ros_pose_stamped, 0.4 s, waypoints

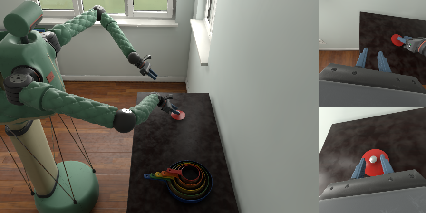R 917 69 53, 77 11 -63, 14 -99 0, 42. L 773 309 178, 74 -19 -65, -25 -97 0, 30. Camera 709 -1317 1267, 5 76 -65, 100 -5 2
right_pose: {position: {x: 0.9174, y: 0.0687, z: 0.0528}, orientation: {x: -0.900, y: -0.063, z: -0.430, w: 0.030}}
right_gripper: {position: 0.0424}
left_pose: {position: {x: 0.7728, y: 0.3085, z: 0.1780}, orientation: {x: 0.900, y: -0.113, z: 0.418, w: 0.054}}
left_gripper: {position: 0.0305}

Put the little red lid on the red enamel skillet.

right_pose: {position: {x: 0.9299, y: 0.0697, z: 0.0293}, orientation: {x: -0.900, y: -0.063, z: -0.431, w: 0.030}}
right_gripper: {position: 0.0401}
left_pose: {position: {x: 0.7732, y: 0.3085, z: 0.1778}, orientation: {x: 0.900, y: -0.113, z: 0.418, w: 0.055}}
